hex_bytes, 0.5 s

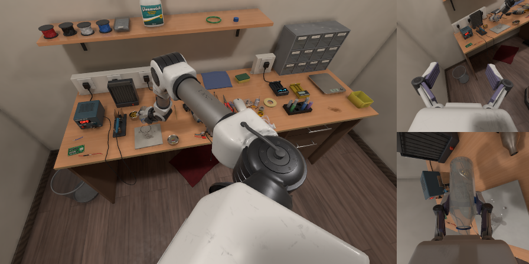R -298 726 667, -64 63 45, 67 74 -9, 50. L -658 495 -61, 1 25 97, 92 38 -11, 96. Camera 819, 0 79 61, 100 0 0

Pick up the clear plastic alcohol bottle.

8177FE8199569826C48F87FE7FF7FD800800800000
